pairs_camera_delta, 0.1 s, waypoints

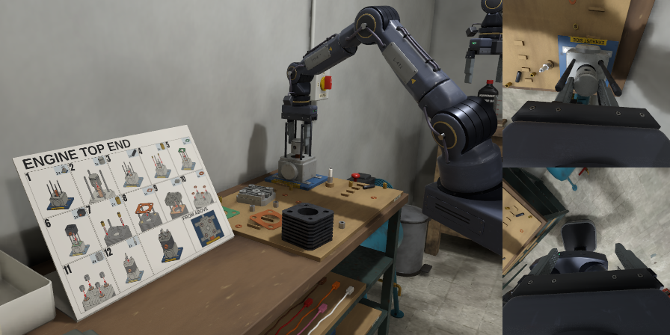R 726 -276 1310, 0 96 27, 96 -8 28, 110. L 158 -89 1410, 0 96 27, -80 -16 57, 46. Base. Camera 1298, 0 -96 -27

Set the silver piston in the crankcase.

R: position x=-1 y=+0 z=+0 rotation rx=+0.0 ry=+0.0 rz=+0.0 | L: position x=+0 y=+1 z=+0 rotation rx=-0.1 ry=+0.5 rz=+0.1 grip=+16 | base forward=+0 left=+0 turn_left=-0.1
